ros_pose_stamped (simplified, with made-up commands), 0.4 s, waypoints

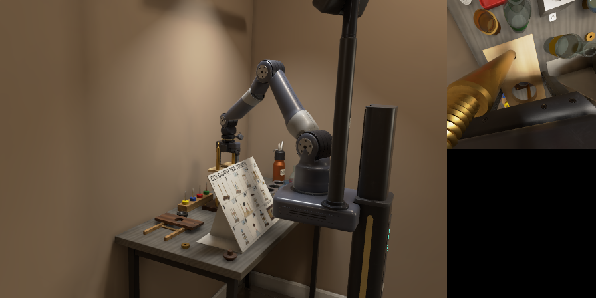R 522 -185 193, 0 0 -100, -100 1 0, 85. Base. Camera -305 1444 614, 46 -87 -18, -88 -47 3
pose: {position: {x: 0.5219, y: -0.1849, z: 0.1930}, orientation: {x: 0.703, y: -0.711, z: -0.002, w: 0.000}}
gripper: {position: 0.0846}
base: {forward: 0.0000, left: 0.0000, turn_left: 0.000}

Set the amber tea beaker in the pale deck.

pose: {position: {x: 0.5225, y: -0.1855, z: 0.2000}, orientation: {x: 0.703, y: -0.711, z: -0.001, w: 0.000}}
gripper: {position: 0.0926}
base: {forward: 0.0000, left: 0.0001, turn_left: 0.000}
